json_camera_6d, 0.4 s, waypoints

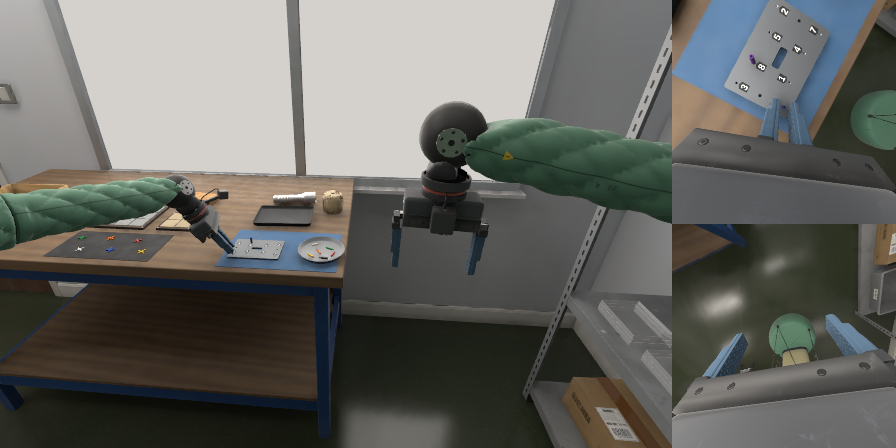R 159 63 561, 0 88 47, 98 9 -17, 110. L -306 66 973, 49 72 50, 20 46 -86, 13. Camera 551, 0 -88 -47
{"right": {"position": [0.159, 0.063, 0.561], "rotation": [0.188, -0.463, 0.866, 0.982, 0.087, -0.166], "gripper": 0.110}, "left": {"position": [-0.306, 0.066, 0.973], "rotation": [0.849, -0.522, -0.078, 0.205, 0.462, -0.863], "gripper": 0.013}}

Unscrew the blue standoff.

{"right": {"position": [0.160, 0.063, 0.561], "rotation": [0.188, -0.462, 0.867, 0.982, 0.087, -0.166], "gripper": 0.110}, "left": {"position": [-0.305, 0.065, 0.975], "rotation": [0.708, -0.207, -0.676, -0.577, 0.383, -0.721], "gripper": 0.013}}
